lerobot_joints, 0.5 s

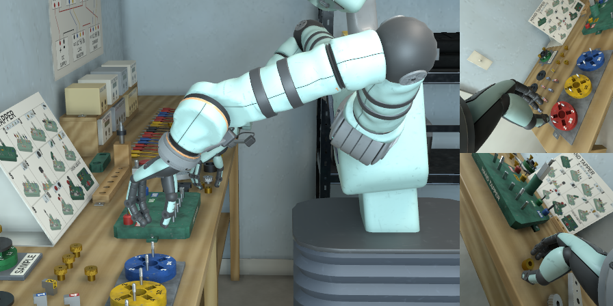R joints 87 101 -117 125 45 -22 62, 398 -361 23, 0 0 -100, 94 35 0, 32, tips 13 17 105, 20 62 105, 5 62 105. L joints 38 129 -47 114 148 -40 -17, 397 451 217, 0 0 -100, -94 34 0, 19, tips 13 -23 105, 20 -55 105, 5 -55 105. Torso joints 254. Base. Camera 197 1555 617, 7 -96 -26, -100 -7 -1
{"right_j1.pos": 86.9, "right_j2.pos": 101.4, "right_j3.pos": -117.2, "right_j4.pos": 125.0, "right_j5.pos": 44.6, "right_j6.pos": -21.5, "right_j7.pos": 62.1, "right_grip.pos": 40, "right_thumb_x.pos": 12.7, "right_thumb_y.pos": 16.9, "right_thumb_z.pos": 104.8, "right_index_x.pos": 20.1, "right_index_y.pos": 61.7, "right_index_z.pos": 105.2, "right_middle_x.pos": 5.4, "right_middle_y.pos": 61.8, "right_middle_z.pos": 105.3, "left_j1.pos": 38.1, "left_j2.pos": 129.1, "left_j3.pos": -46.6, "left_j4.pos": 114.1, "left_j5.pos": 147.8, "left_j6.pos": -39.8, "left_j7.pos": -17.0, "left_grip.pos": 24, "left_thumb_x.pos": 13.2, "left_thumb_y.pos": -23.5, "left_thumb_z.pos": 104.7, "left_index_x.pos": 19.6, "left_index_y.pos": -55.2, "left_index_z.pos": 105.5, "left_middle_x.pos": 5.0, "left_middle_y.pos": -55.5, "left_middle_z.pos": 105.5, "t1.pos": 253.6, "forward.pos": 0.0, "left.pos": 0.0, "turn_left.pos": 0.0}

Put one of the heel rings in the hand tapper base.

{"right_j1.pos": 83.3, "right_j2.pos": 99.8, "right_j3.pos": -115.4, "right_j4.pos": 123.9, "right_j5.pos": 38.9, "right_j6.pos": -20.9, "right_j7.pos": 67.1, "right_grip.pos": 40, "right_thumb_x.pos": 12.8, "right_thumb_y.pos": 16.9, "right_thumb_z.pos": 105.0, "right_index_x.pos": 20.4, "right_index_y.pos": 61.9, "right_index_z.pos": 105.4, "right_middle_x.pos": 5.4, "right_middle_y.pos": 61.9, "right_middle_z.pos": 105.4, "left_j1.pos": 38.0, "left_j2.pos": 129.0, "left_j3.pos": -46.5, "left_j4.pos": 114.1, "left_j5.pos": 147.7, "left_j6.pos": -39.8, "left_j7.pos": -16.9, "left_grip.pos": 24, "left_thumb_x.pos": 13.2, "left_thumb_y.pos": -23.4, "left_thumb_z.pos": 104.7, "left_index_x.pos": 19.6, "left_index_y.pos": -55.2, "left_index_z.pos": 105.5, "left_middle_x.pos": 5.0, "left_middle_y.pos": -56.1, "left_middle_z.pos": 105.5, "t1.pos": 253.5, "forward.pos": -0.1, "left.pos": 0.2, "turn_left.pos": 0.0}
